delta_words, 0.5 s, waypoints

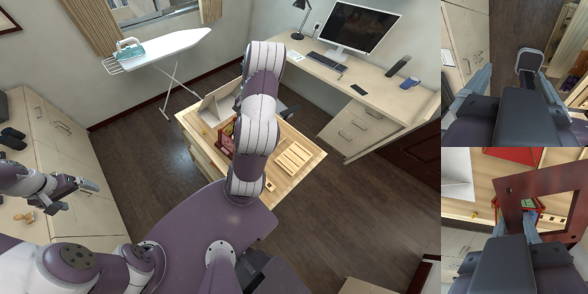R 119 608 541, -2 100 1, 88 2 -47, 36. L -506 549 110, 0 100 0, 79 0 61, 94. Base. Head -38 60. Camera 851, 0 87 50, 100 0 0

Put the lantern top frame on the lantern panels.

R left 77 down 21 away 1 tipnear 1 cw 16 tipright 1 close 10 L right 0 tipaway 0 B500500500 E501500
